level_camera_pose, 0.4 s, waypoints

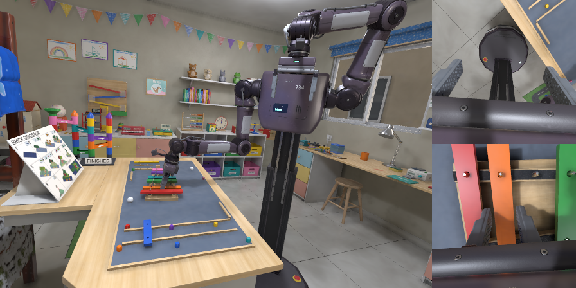R -218 427 960, -25 97 -6, -24 0 97, 33. L 254 -39 731, 0 100 0, -91 0 41, 110. Base. Camera 484, 2 20 98, 100 -10 0
R445607490475597494476500597033 L563490433500600500409500541110 B500500500

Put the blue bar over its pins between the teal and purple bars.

R446602477477597488453500588033
